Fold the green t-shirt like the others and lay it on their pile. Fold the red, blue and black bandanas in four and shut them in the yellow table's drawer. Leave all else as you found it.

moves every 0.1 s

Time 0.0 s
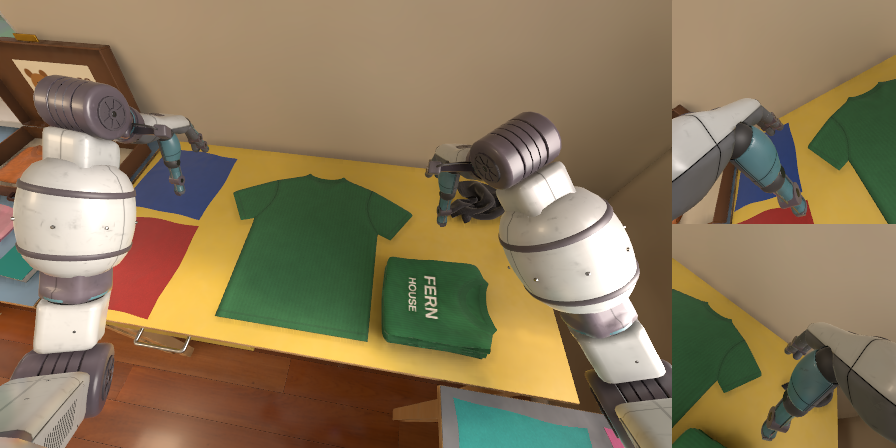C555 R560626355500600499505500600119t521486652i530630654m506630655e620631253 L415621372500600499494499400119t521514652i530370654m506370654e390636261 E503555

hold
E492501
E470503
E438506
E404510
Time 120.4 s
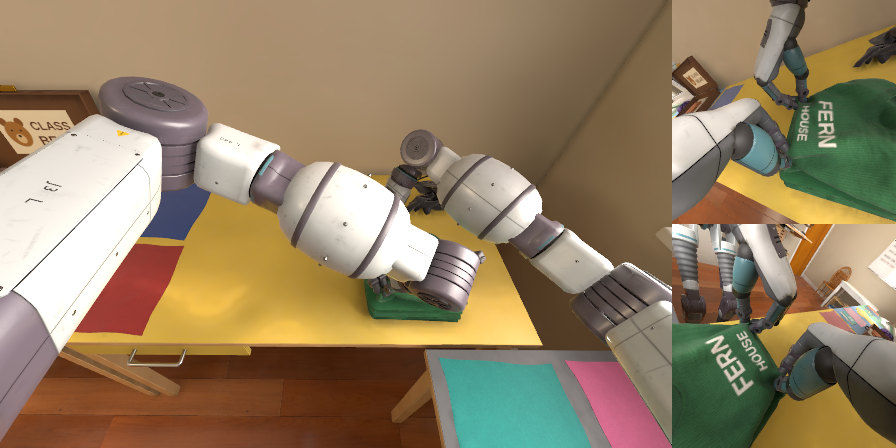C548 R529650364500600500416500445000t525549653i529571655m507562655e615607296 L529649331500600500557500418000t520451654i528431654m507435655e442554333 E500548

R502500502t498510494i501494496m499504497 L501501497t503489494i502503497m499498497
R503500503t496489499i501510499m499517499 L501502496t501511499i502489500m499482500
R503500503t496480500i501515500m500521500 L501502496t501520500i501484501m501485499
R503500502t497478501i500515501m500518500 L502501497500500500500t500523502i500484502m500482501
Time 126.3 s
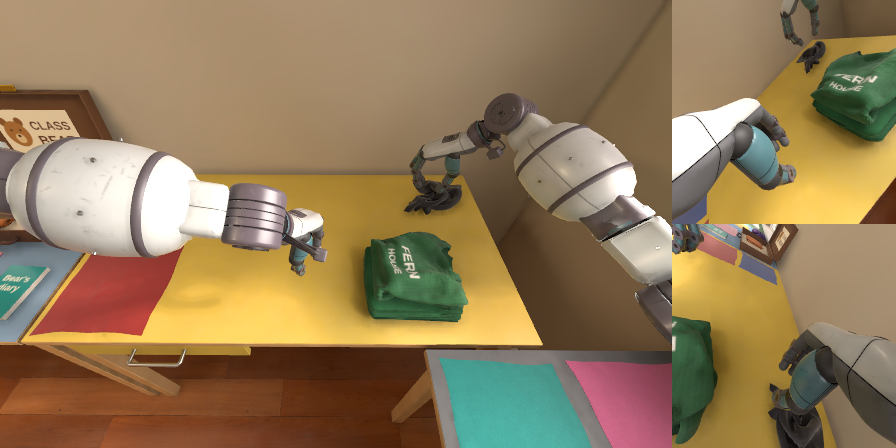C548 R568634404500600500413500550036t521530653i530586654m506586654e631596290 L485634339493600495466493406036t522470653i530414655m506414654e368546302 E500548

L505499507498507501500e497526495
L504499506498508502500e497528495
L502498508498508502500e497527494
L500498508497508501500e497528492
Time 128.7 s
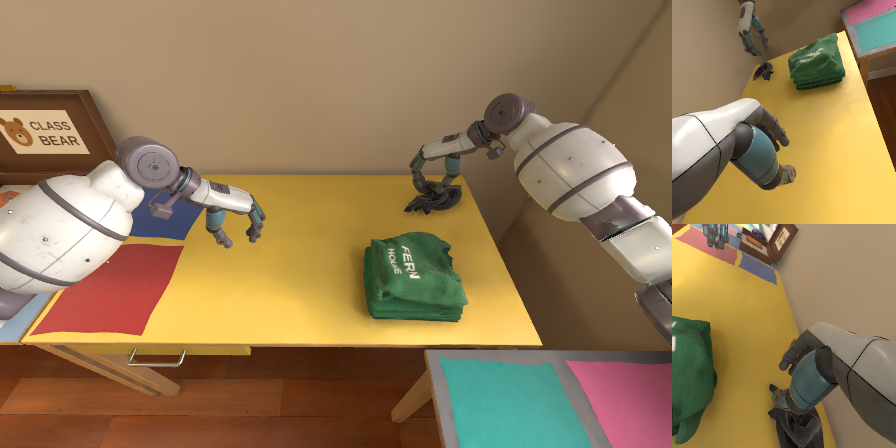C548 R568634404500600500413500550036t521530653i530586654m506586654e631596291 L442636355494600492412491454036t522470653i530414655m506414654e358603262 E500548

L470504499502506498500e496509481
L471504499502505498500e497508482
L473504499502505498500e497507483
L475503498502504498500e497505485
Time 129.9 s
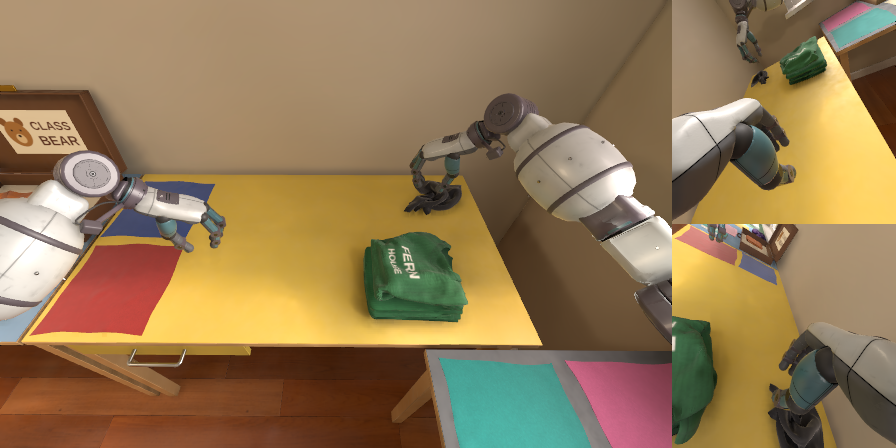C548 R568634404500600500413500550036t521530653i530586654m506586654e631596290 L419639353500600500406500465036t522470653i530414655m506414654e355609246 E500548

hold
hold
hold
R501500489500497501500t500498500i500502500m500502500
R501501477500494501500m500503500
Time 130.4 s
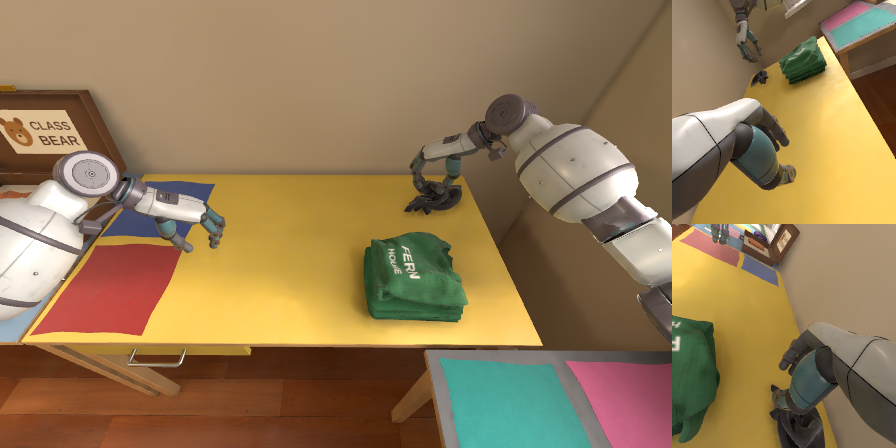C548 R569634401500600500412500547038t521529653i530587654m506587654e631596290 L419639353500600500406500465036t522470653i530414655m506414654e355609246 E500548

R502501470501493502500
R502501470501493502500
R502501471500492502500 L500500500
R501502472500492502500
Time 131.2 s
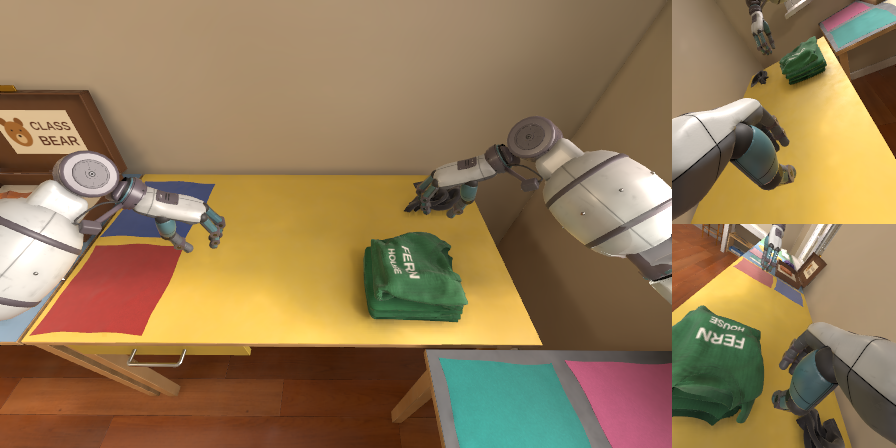C548 R570635378495600502404494528040t521528653i530588654m506589654e643599274 L419639353500600500406500465036t522470653i530414655m506414654e354609246 E500548

R501505472499492502500e512498484
R501504472500491502500
R501505472500491502500
R500505471500492502500
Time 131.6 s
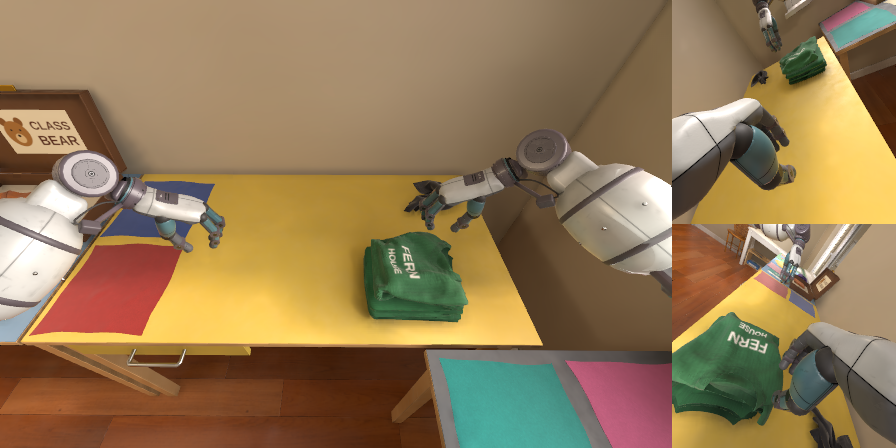C548 R570637366492600502402492516040t521528653i530588654m506589654e648598266 L419639353500600500406500465036t522470653i530414655m506414654e354609246 E500548

R501507472500493503500
R501509473500493503500
R501511474499494504500
R501512475499494504500
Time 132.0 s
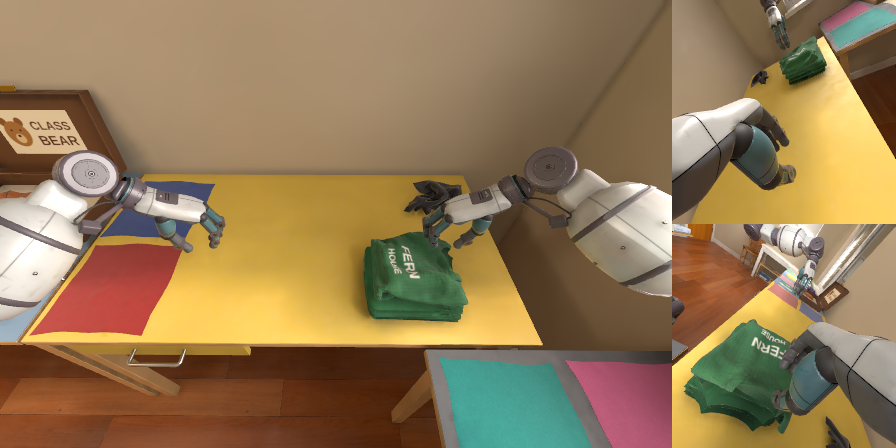C548 R570640355487599501401487507040t521528653i530588654m506589654e652598259 L419639353500600500406500465036t522470653i530414655m506414654e354609246 E500548

R501517478499494504500
R501522483500493504500
R500526491
R499527497e496507498
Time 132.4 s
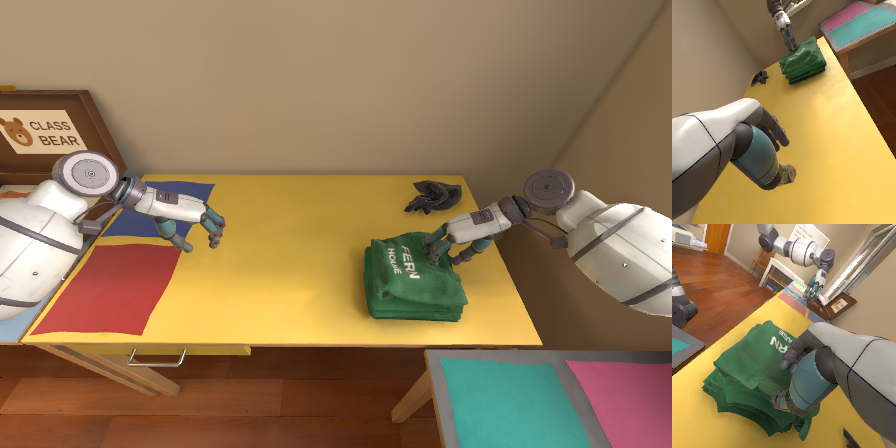C548 R570649349483598500402483500040t521528653i530588654m506589654e652601253 L419639353500600500406500465036t522470653i530414655m506414654e354609246 E500548

R499522500
R499514501
R499507500
hold
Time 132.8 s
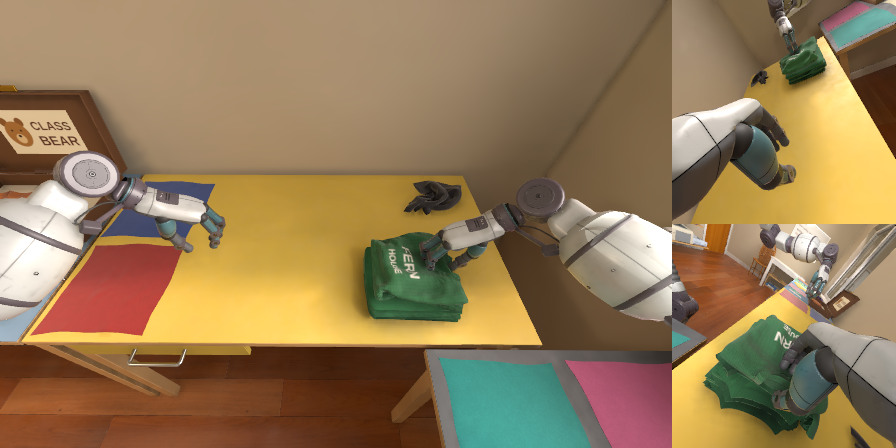C548 R570654349483599500401483500040t521528653i530588654m506589654e651603253 L419639353500600500406500465036t522470653i530414655m506414654e355609247 E500548

Rt500499500i500501500
R500503500
Rt501498501
hold
Ri500500501m500500501
hold
Rt501497501
hold
Rt501497500
Rt501496500i501501500
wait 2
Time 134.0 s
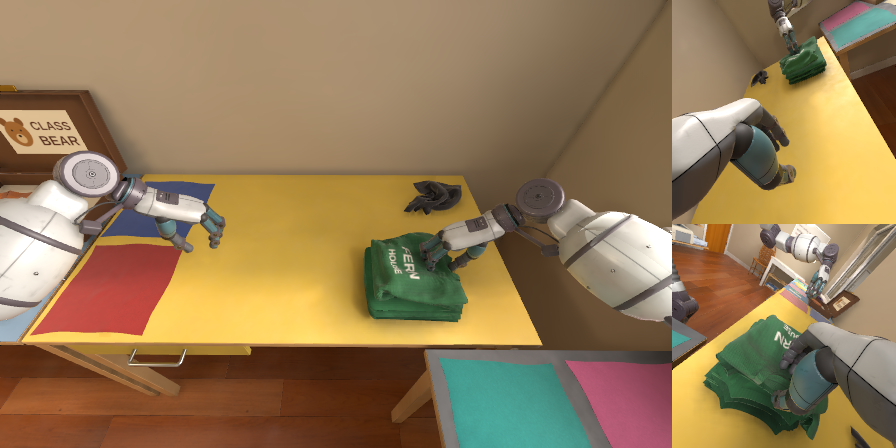C548 R570654349483599500401483500040t521528653i531588655m506588654e651603253 L419639353500600500406500465036t522470653i530414655m506414654e355609247 E500548

Rm500500499
Ri500501499
hold
Rt500497500i499500499
R500502500t500503500i499497500m500496500
R499502500
R498501500t500504501m500496501
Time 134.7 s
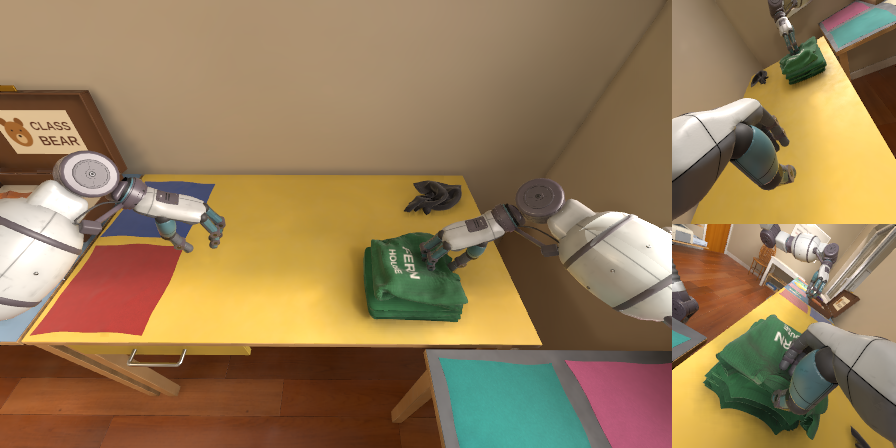C548 R569654349483599500401483500036t521529653i530587654m506585654e651603253 L419639353500600500406500465036t522470653i530414655m506414654e354609247 E500548

R497501500t500504500i500497500m500496500
R497501500t500505500i500497500m500495500
R497501500t500506500i500497501m500495500
Ri500497501m500495500
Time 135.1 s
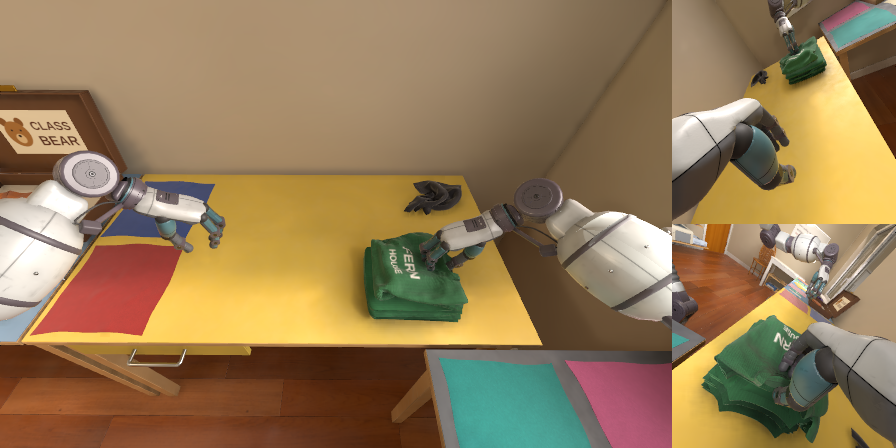C548 R568654349483599500401483500027t521535654i530583655m506581655e651603253 L419639353500600500406500465036t522470653i530414655m506414654e355609246 E500548

R498501500t500505500i500496500m500495500
R497501500t500505500i500494500m500495500
R497501500t500505500i500494500m500495500
R498501501t500505500i500494500m500494500
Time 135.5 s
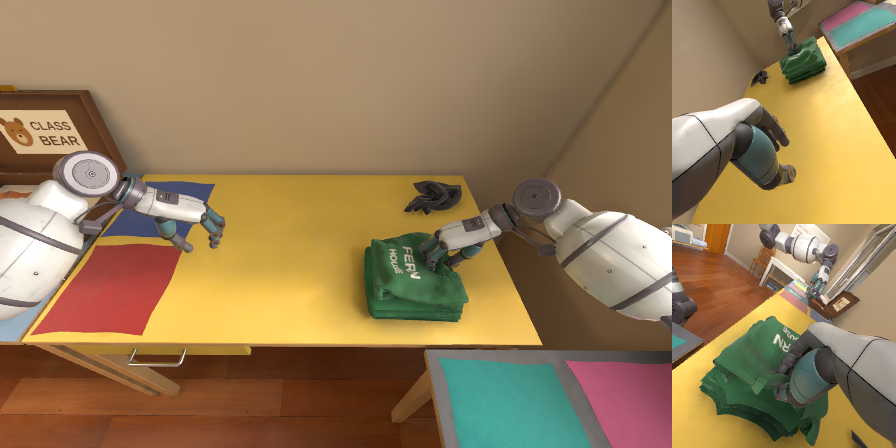C548 R567654349483598500402483500016t521540654i530578655m506575655e651603254 L419639353500600500406500465036t522470653i530414655m506414654e355609247 E500548

R498501501t500506500i500493500m500494500
R498501500t500506499i500493499m500494499
Rt500506499i500493499m500493499
R499502500t500506499i500493499m500494499
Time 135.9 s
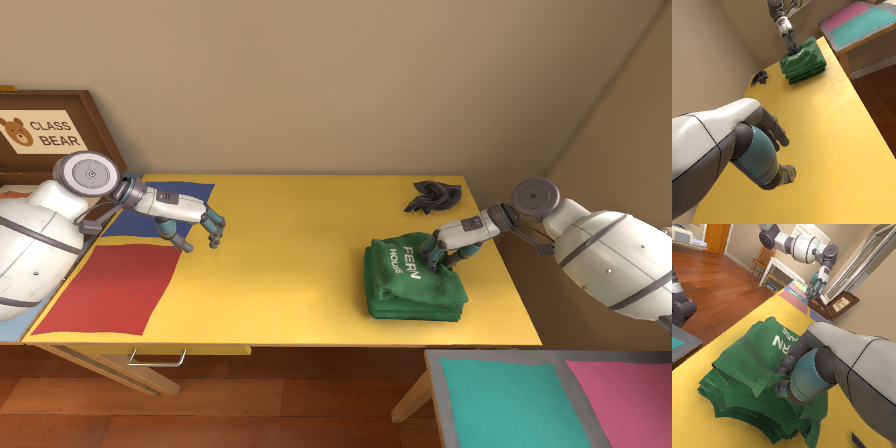C548 R567653349483598500402483500007t521544654i530572655m506571655e651604254 L419639353500600500406500465036t522470653i530414655m506414654e355609246 E500548

R498501500t500503500m500499500
Rt501510497i500492498m500495498
Rt503524491i500485494m501491496
Rt504535485i499478490m501487494
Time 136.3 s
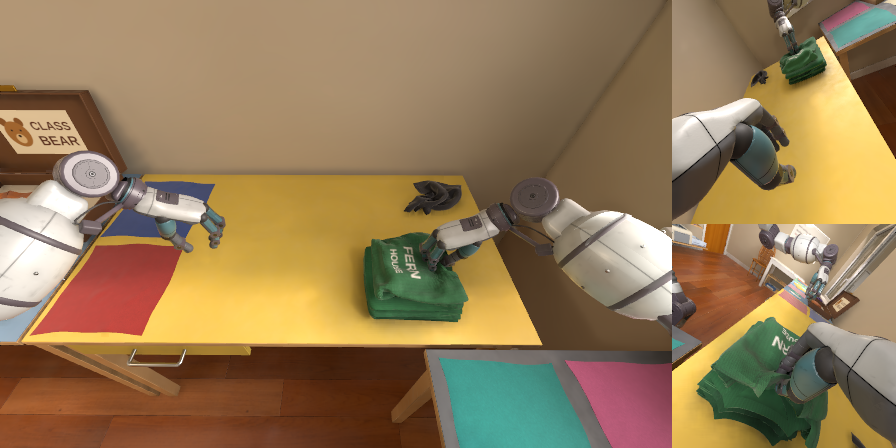C548 R566653349483598500402483500003t522546653i530569655m506569655e650604254 L419639353500600500406500465036t522470653i530414655m506414654e355609246 E500548

Rt504535485i499477490m501487494
Ri499477490
hold
hold
Rm501487494
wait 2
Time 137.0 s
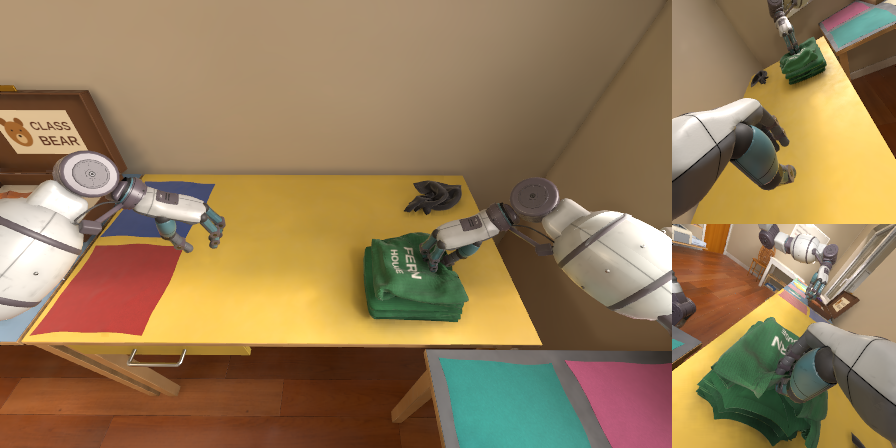C548 R566653349483598500402483500001t521547653i533568655m506568655e650604254 L419639353500600500406500465036t522470653i530414655m506414654e355609246 E500548

R499497500
R497490500500500498500
R495484500500500497500
R493481500500500497500
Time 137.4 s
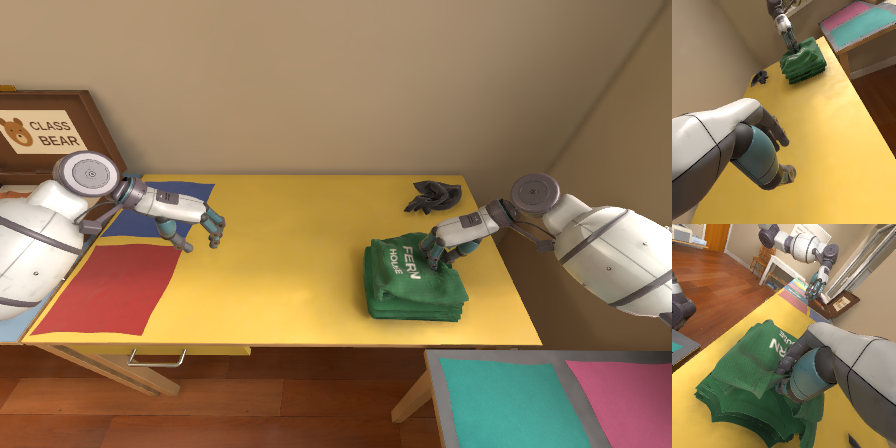C548 R565650349485599501401485500001t521547653i533568655m506568655e651603255 L419639353500600500406500465036t522470653i530414655m506414654e354609246 E500548

R492481500499500498500
R491481500500500497500
R491482500500500497500
R490483500500499497500t504534485
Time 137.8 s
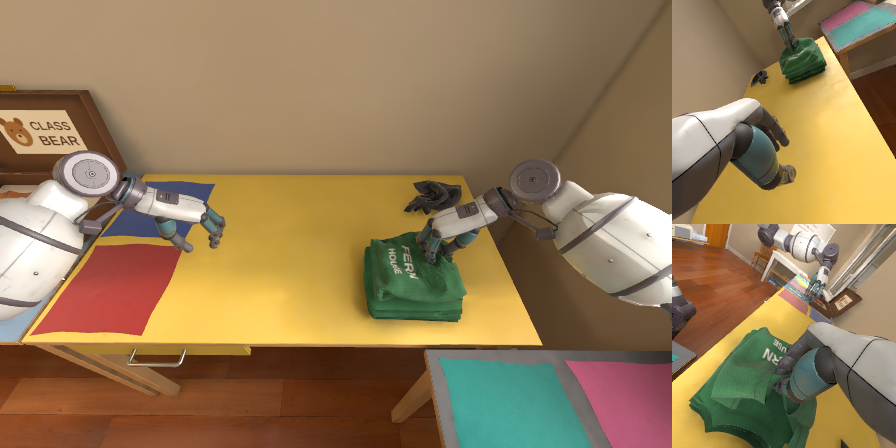C548 R562642349489599500401489500001t521547653i533568655m506568655e650601258 L419639353500600500406500465036t522470653i530414655m506414654e354609246 E500548

R488484500500499498500
R487485500500500497500
R489486500
R492490500
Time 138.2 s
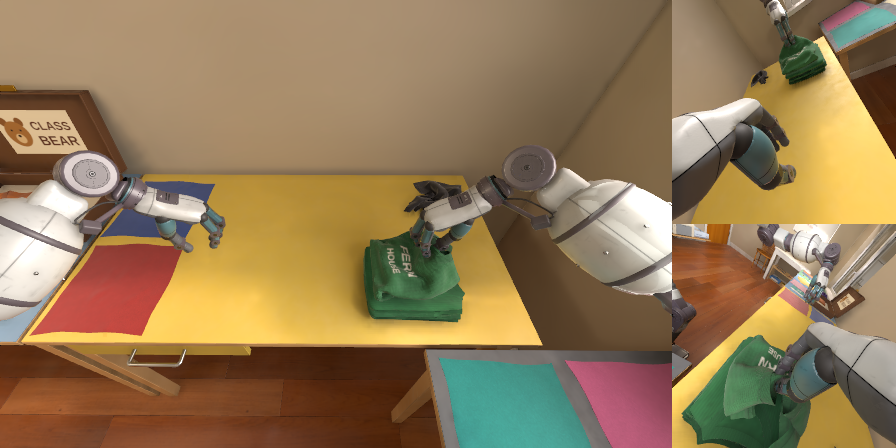C548 R557636349492600500400492500000t521547653i533568655m506568655e649600262 L419639353500600500406500465036t522470653i530414655m506414654e355609246 E500548

R496495500500500499500
hold
hold
hold
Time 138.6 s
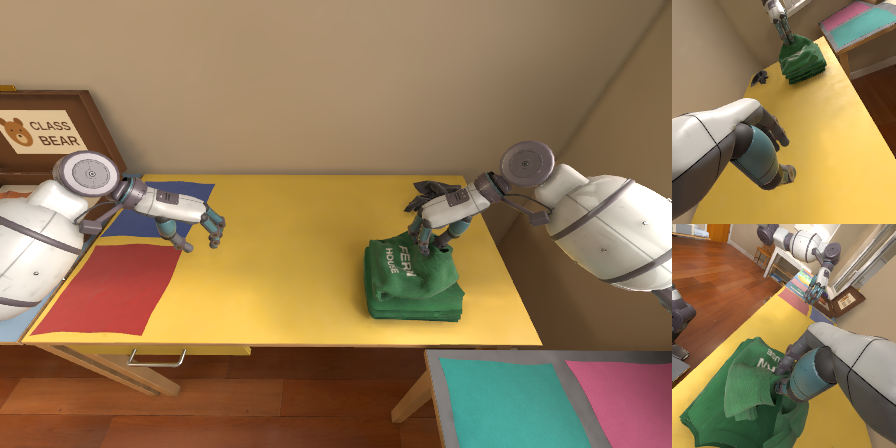C548 R556635349493600500400493500000t521547653i533568655m506568655e649600263 L419639353500600500406500465036t522470653i530414655m506414654e354609246 E500548

hold
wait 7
R506505500500500501500
R512510500500500502500
R515514500500500503500
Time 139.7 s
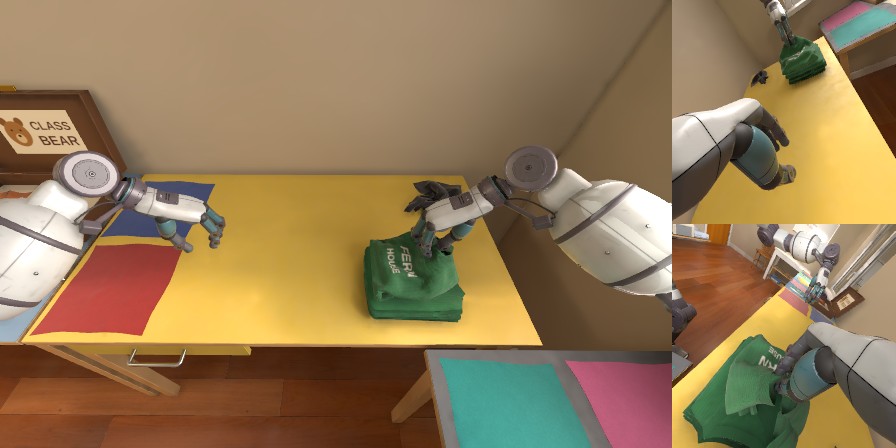C548 R559638349491600500400491500000t521547653i533568655m506568655e650600261 L419639353500600500406500465036t522470653i530414655m506414654e355609246 E500548

R514514500500500503500
R513516500e505499491
R512516500500500502500
R510517500500500503500
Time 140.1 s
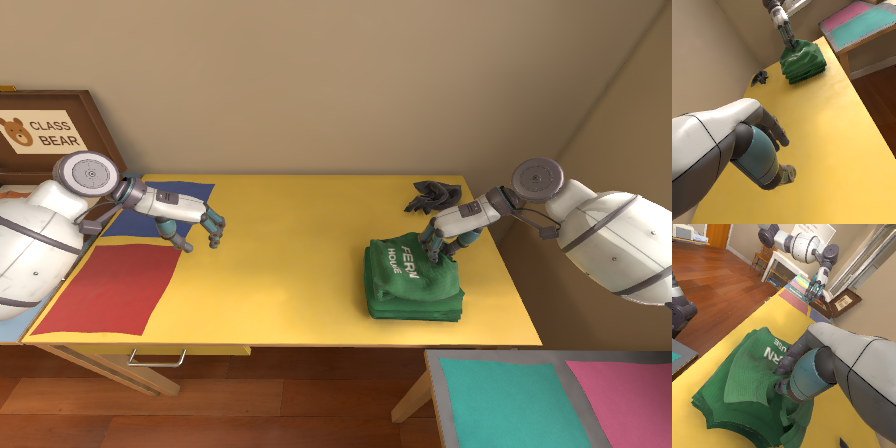C548 R564644349487599500401487500000t521547653i533568655m506568655e651600258 L419639353500600500406500465036t522470653i530414655m506414654e355609246 E500548

R509518500500500503500
R508518500500500503500
R507518500
R505515500500500502500
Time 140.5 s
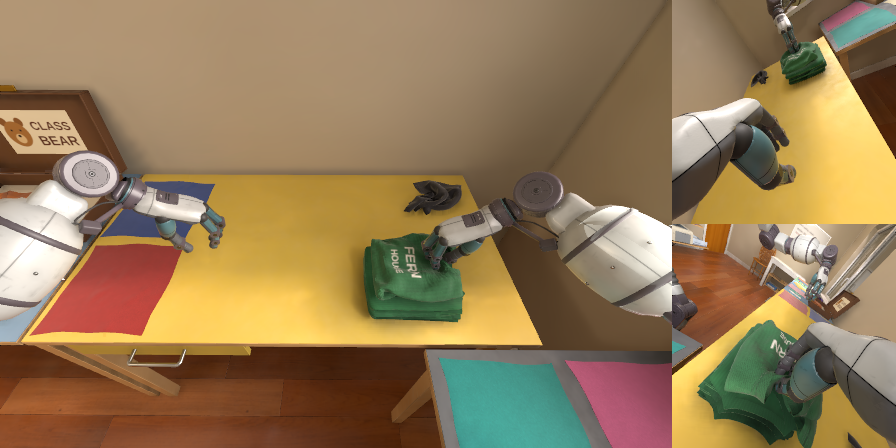C548 R567651349484599500401484500000t521547653i533568655m506568655e651602255 L419639353500600500406500465036t522470653i530414655m506414654e354609246 E500548

R503510501
R501505500
hold
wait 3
R501501500
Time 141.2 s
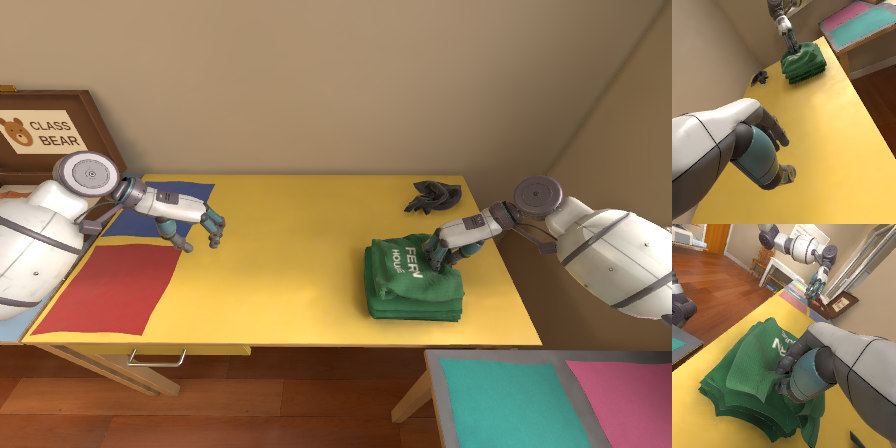C548 R567652349483598500402483500000t521547653i533568655m506568655e651603254 L419639353500600500406500465036t522470653i530414655m506414654e355609246 E500548

R502501500t503524490i496487494m500494496
R503501500t501501497i497504498m499508499
R503502500t500483500i498518500m500518500
R503501500t501479501i499519500m500519500
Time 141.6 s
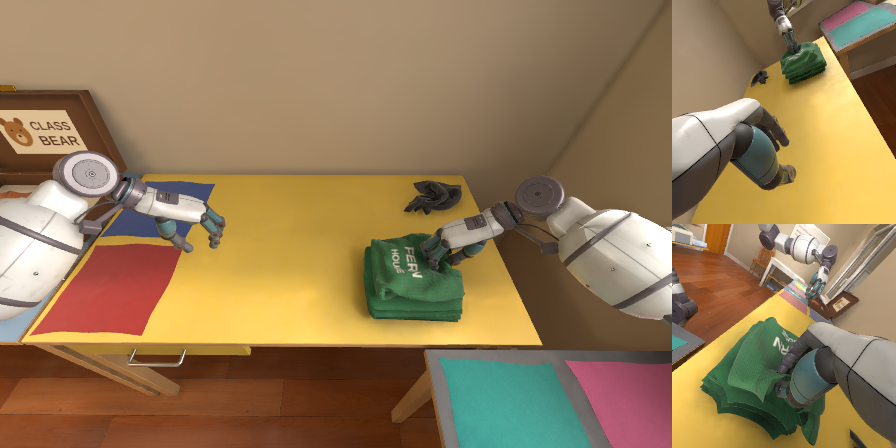C548 R568653349483599500401483500020t521539652i530579654m506580654e651603254 L419639353500600500406500465036t522470653i530414655m506414654e354609246 E500548

R503500500t500480501i499518500m500514500
R503499500t500492500i499512500m500505500
R503500500t500499500i500507500
R503500500i500499500
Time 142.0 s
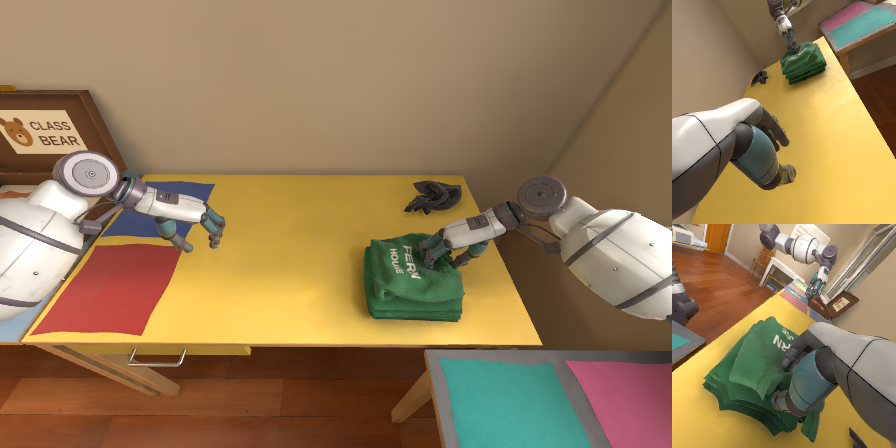C548 R570653349483599500401483500044t521527653i529594654m506589654e651602253 L419639353500600500406500465036t522470653i530414655m506414654e355609246 E500548

R503500500i501495500m500499500
R503499500
R503500500
R503500500
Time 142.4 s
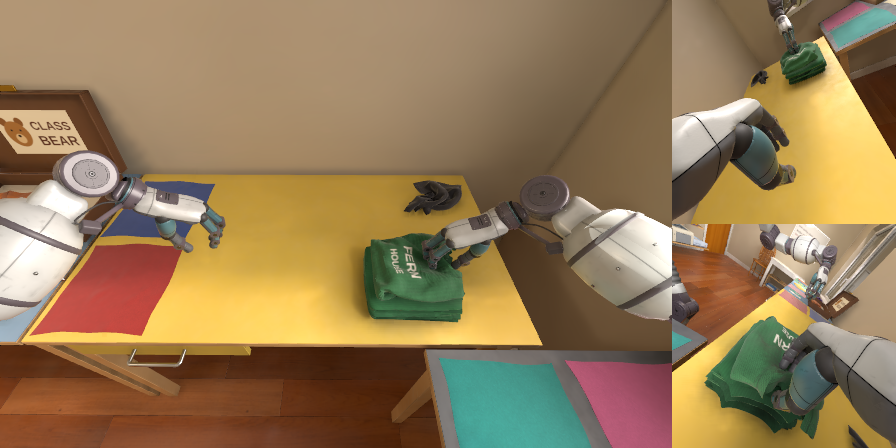C548 R571652349483599500401483500041t521527653i530589654m506588654e652602253 L419639353500600500406500465036t522470653i530414655m506414654e354609246 E500548

R503500500
hold
hold
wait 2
R500493500500500502500
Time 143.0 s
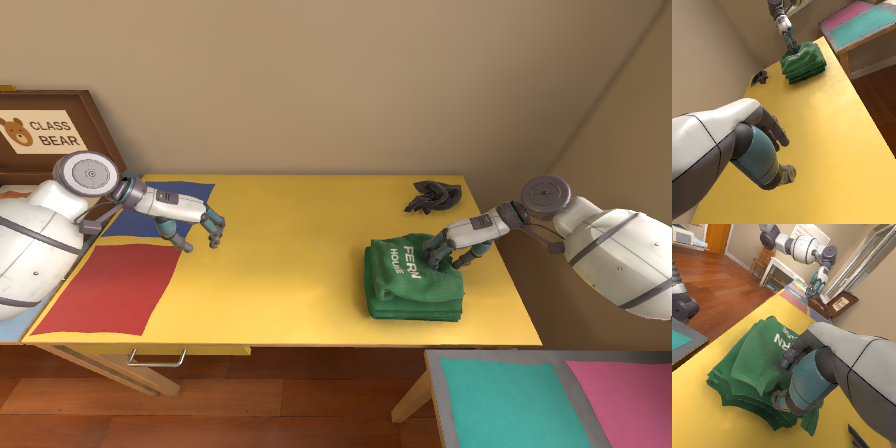C548 R571652349483599500401483500041t521527653i530589654m506588654e652602253 L419639353500600500406500465036t522470653i530414655m506414654e354609246 E500548

R500486500500500504500
R500481500500500505500
R500482500500500505500
R500486500500500504500
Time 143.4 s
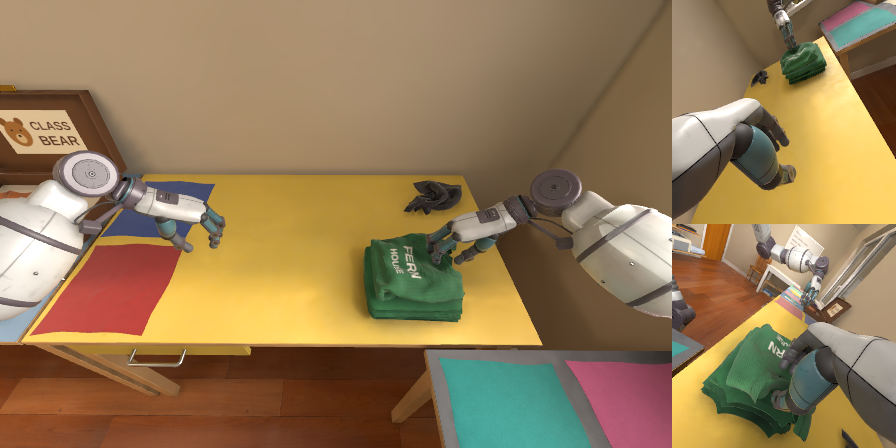C548 R571646349477597500403477500041t521527653i530589654m506588654e653601252 L419639353500600500406500465036t522470653i530414655m506414654e354609246 E500548

R500491500500500503500
hold
hold
hold
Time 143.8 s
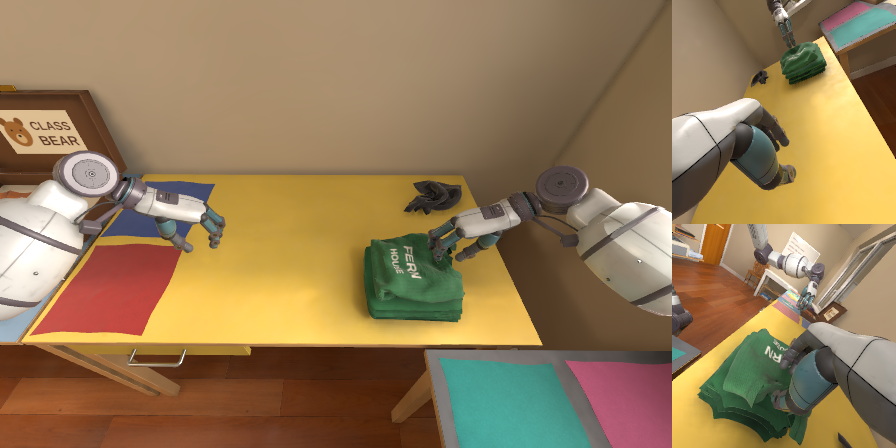C548 R571643349474597500403474500041t521527653i530589654m506588654e653601252 L419639353500600500406500465036t522470653i530414655m506414654e354609246 E500548

R506501496500500503500t500502500i500498500m500498500
R512501492500500505500t500503499i500499500m500499500
R516503489500500507500t501514497i499493499m500496499e508495484
R515503489500500508500t500501500i500499500m500499500
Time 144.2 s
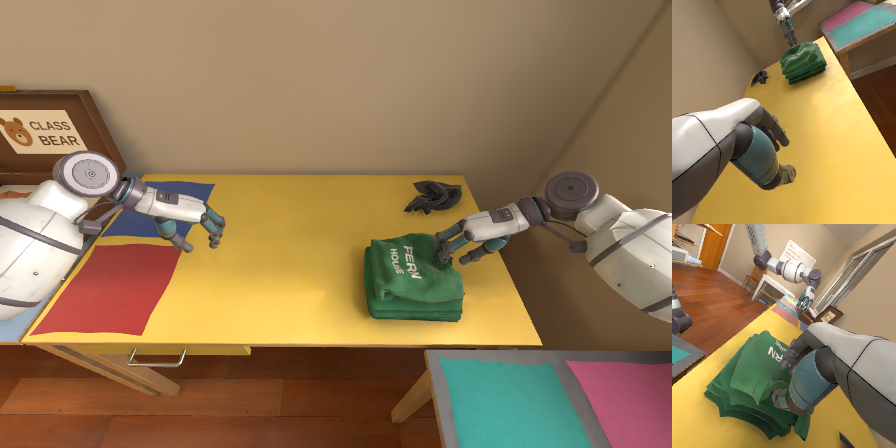C548 R574644347469595500405469500033t522533652i530586654m506586654e655600247 L419639353500600500406500465036t522470653i530414655m506414654e355609246 E500548

R514506489500500509500t500504500i500497500m500498500
R512508489499500509500t499494502i500502501m500501501
R509512491499500508500
R506514492500500508500
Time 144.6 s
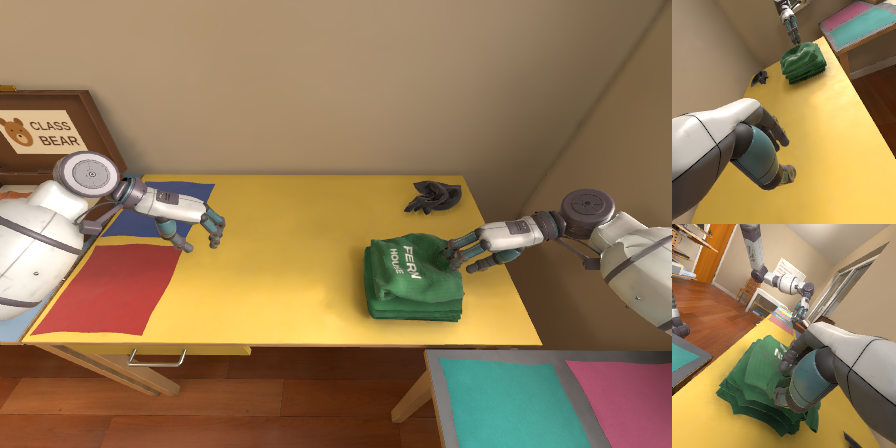C548 R579646343458591500409458500034t521531653i530586654m506586655e656601241 L419639353500600500406500465036t522470653i530414655m506414654e355609246 E500548

R503517493500499506500
R501516495500499505500
R495513497500500503500
R491510499500500502500
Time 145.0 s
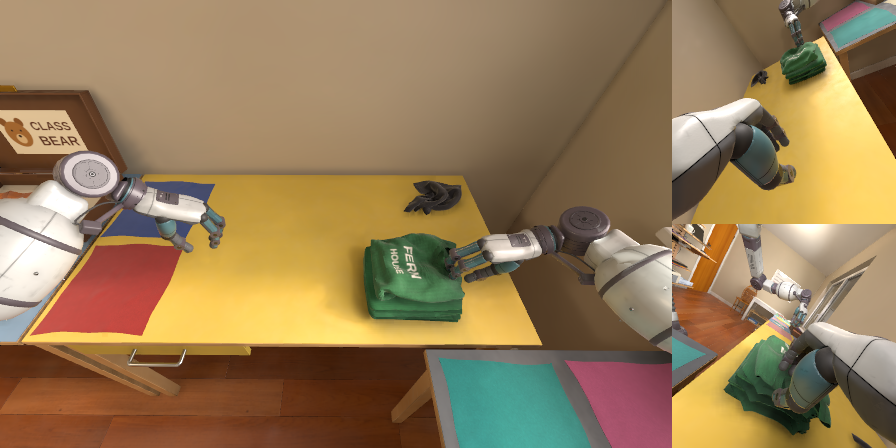C548 R579653340451587500413451500035t521530654i530586655m506586655e654605238 L419639353500600500406500465036t522470653i530414655m506414654e354609246 E500548

R490505500
R492503500
R495501500t501499500
hold
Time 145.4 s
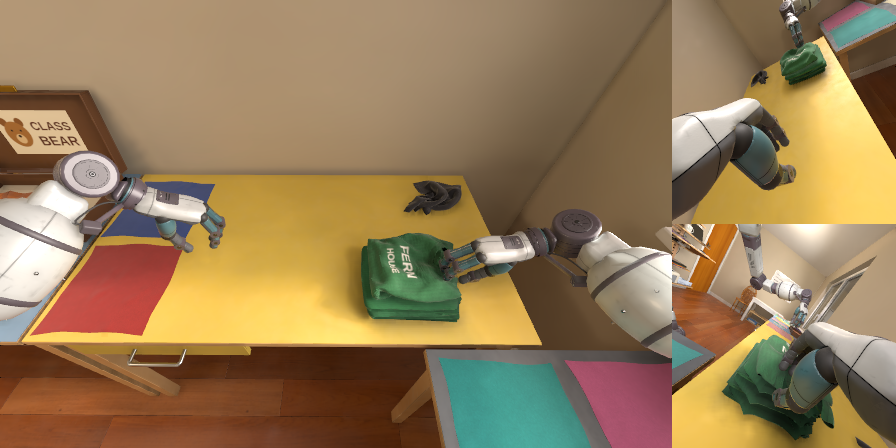C548 R576653340450587500413450499035t521530653i530586655m506586655e653607239 L419639353500600500406500465036t522470653i530414655m506414654e354609246 E500548

hold
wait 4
Ri500498500m500497500
Rt500501500i500495500m500495500
Rm500495500
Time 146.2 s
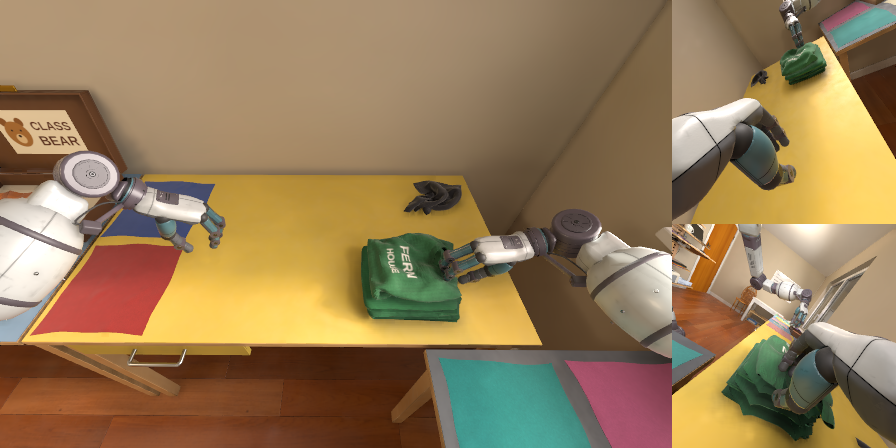C548 R576653340450587500413450499032t521530653i530583655m506582655e653607239 L419639353500600500406500465036t522470653i530414655m506414654e354609246 E500548

Ri500495500m500495500
Ri500495500m500495500
Ri500495500m500494500
Ri500494500m500494500
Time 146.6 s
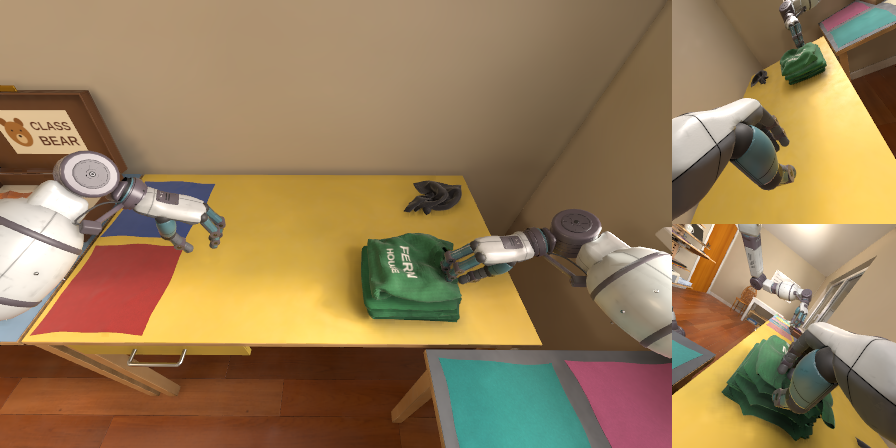C548 R576653340450587500413450499026t521530653i530577655m506576655e653607239 L419639353500600500406500465036t522470653i530414655m506414654e354609246 E500548

Ri500494500m500494500
Ri500494500m500494500
Ri500494500m500494500
Ri500494500m500494500
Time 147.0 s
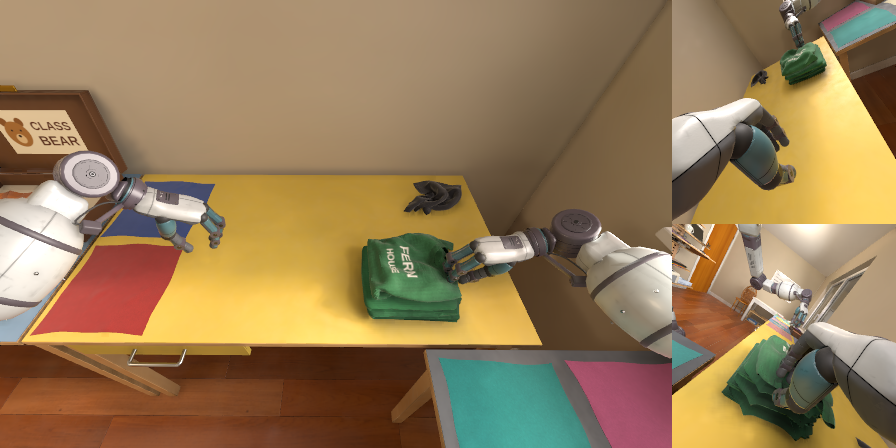C548 R576654340450587500413450499018t521530653i530570655m506568655e653607239 L419639353500600500406500465036t522470653i530414655m506414654e354609246 E500548

Ri500493500m500494500
Ri500493499m500494499
Rt500505500i500494499m500498499
Rt501510499i500495498m500498499
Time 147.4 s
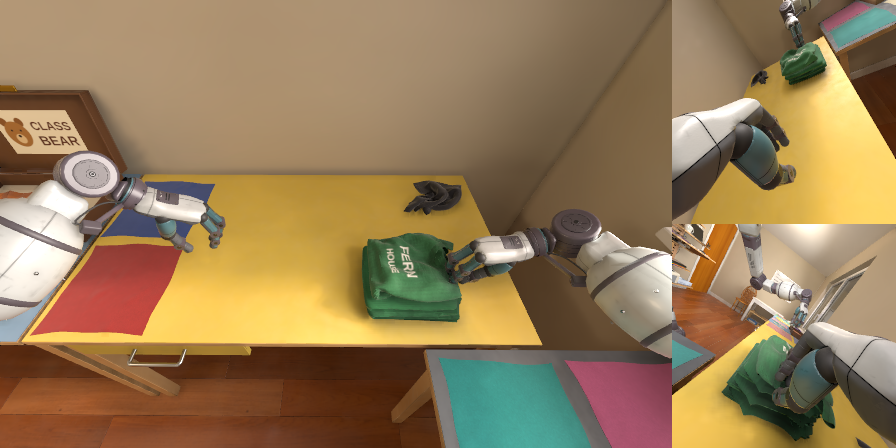C548 R576654340450587500413450499010t521532653i530563655m506563654e653607239 L419639353500600500406500465036t522470653i530414655m506414654e354609246 E500548

Rt501510498i500496498m500498499
Rt501509498i500496498m500497499
Rt500507498i500497499m500497499
Rt500506499
Rt500505499i500497499
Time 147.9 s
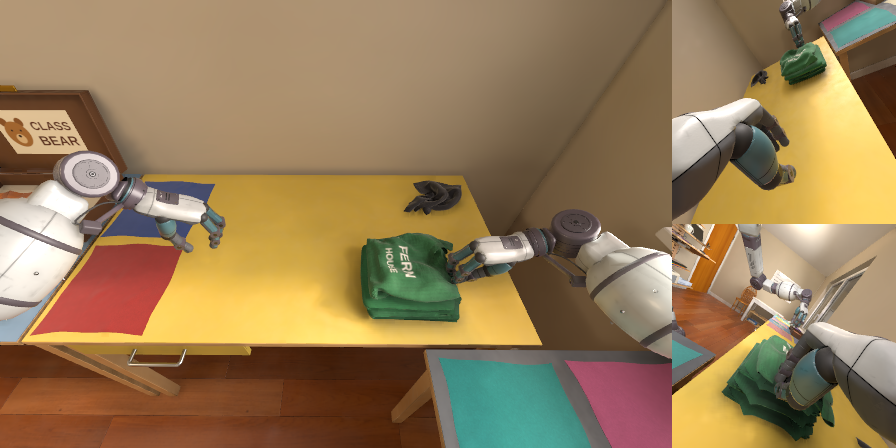C548 R576654340450587500413450499000t522542652i530558653m506559653e653607239 L419639353500600500406500465036t522470653i530414655m506414654e354609246 E500548

Rt500506499i500496499m500498500
Rt500507499
Rt501508498i499494498m500497499
Rt501510497
Rt501511497i499493497
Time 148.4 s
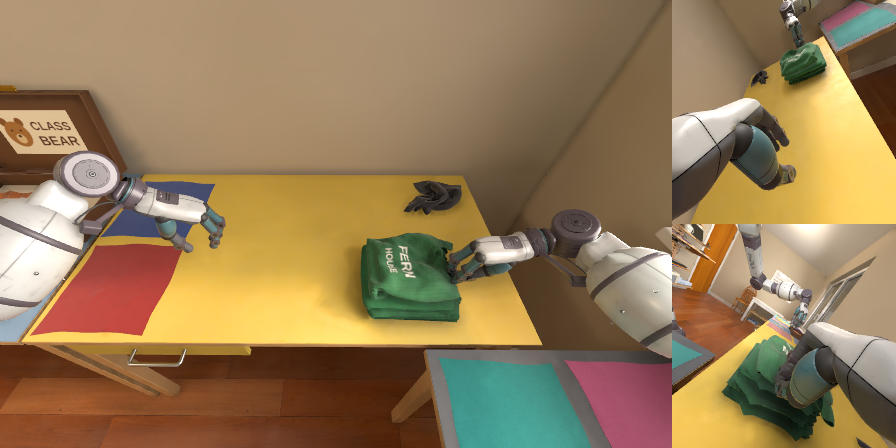C548 R576654340450587500413450499000t521544652i529557653m506556652e653607239 L419639353500600500406500465036t522470653i530414655m506414654e354609246 E500548

Rt501511497i500493497
Rt502512497i500492497
Rt502513496m501499499
R500500500t502514495i499492496m501498499
Rt502515495
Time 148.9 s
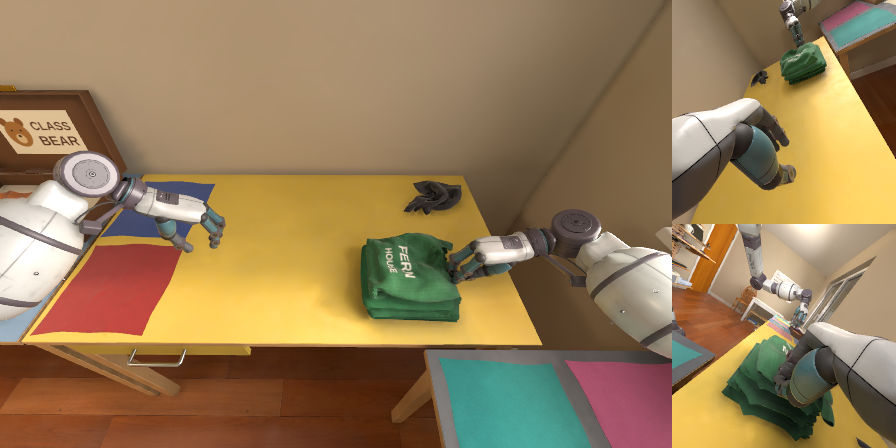C548 R576654340450587500413450499000t521546652i530558653m507556652e653607239 L419639353500600500406500465036t522470653i530414655m506414654e354609246 E500548

Rt502515495i498490495m500498499
Rt502515495i499489495
Rt503516495i499488495m500497499
Rt503517494i499487494
Rt503517494i498486494m500497498
